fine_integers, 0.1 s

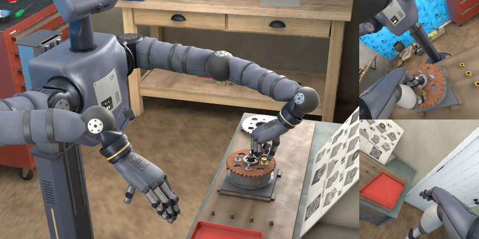R 467 -397 1106, 0 0 -100, 100 0 0, 96, tips 15 -12 123, 21 106 124, 4 106 125, -13 107 122, -28 104 102. L 585 85 974, 0 0 -100, 94 34 0, 5, tips 15 -32 125, 15 -61 126, 6 -43 74, -10 -40 66, -22 -39 59. Base. Camera 939 -1207 1826, -38 79 -48, 91 42 -4
46719,-39663,110585,-22202,-22220,-21,9600,1493,-1203,12306,2112,10565,12424,394,10633,12532,-1255,10668,12163,-2816,10436,10223,58481,8514,97428,-18058,-25704,21,472,1483,-3228,12460,1536,-6082,12594,643,-4318,7389,-991,-3994,6628,-2152,-3941,5939,0,0,0

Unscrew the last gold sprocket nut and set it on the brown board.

46840,-39638,110524,-22197,-22208,-2,9600,1492,-1200,12307,2112,10562,12425,393,10631,12533,-1256,10666,12164,-2816,10434,10224,58704,8617,96916,-17729,-25951,-172,0,1483,-3228,12360,1636,-5382,12594,637,-4322,7404,-993,-3995,6636,-2130,-3944,5955,3,-11,-1
